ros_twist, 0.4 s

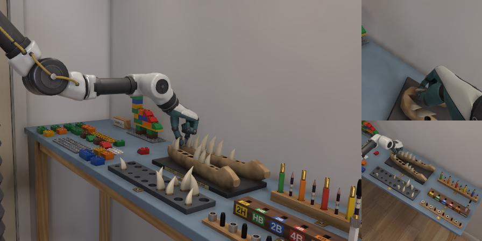R 633 -328 871, 9 -1 -100, 98 -16 9, 0, tips 15 39 124, 16 55 126, 6 44 66, -10 42 59, -22 41 53. Base. Camera -250 -1221 1195, 68 70 -20, 72 -69 4

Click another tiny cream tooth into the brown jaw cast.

twist: {linear: {x: -0.013, y: 0.002, z: -0.027}, angular: {x: 0.00, y: -0.01, z: 0.00}}
gripper: {position: 0.000}
thumb: {thumb_x: 0.000, thumb_y: 0.000, thumb_z: 0.000}
index: {index_x: 0.000, index_y: 0.000, index_z: 0.000}
middle: {middle_x: 0.000, middle_y: 0.003, middle_z: -0.004}
ring: {ring_x: 0.001, ring_y: 0.002, ring_z: -0.004}
little: {little_x: 0.000, little_y: 0.000, little_z: -0.002}
cmd_vel: {linear: {x: 0.000, y: 0.000}, angular: {z: 0.000}}
